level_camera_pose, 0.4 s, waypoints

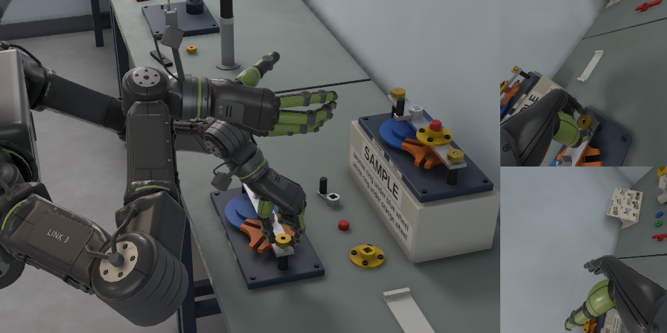R 66 544 1071, 75 -4 66, 65 21 -73, 96, tips 15 -12 123, 21 106 124, 4 106 125, -13 107 122, -28 104 102. L 49 941 1208, 0 100 0, -97 0 25, 13, tips 14 -28 124, 15 -67 125, 6 -45 63, -10 -43 56, -22 -42 51. Base. Camera 1027, -1 54 84, 100 1 0
R516636518575496566565521427096t500500500i500500500m500500500r500500500l500500500 L512735552500600500403500525013t500500500i500500500m500500500r500500500l500500500 B500500500

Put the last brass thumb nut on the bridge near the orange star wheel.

R517636518 L512736552500600500403500525019t500504500i500495500m500500503r500501503l500501502
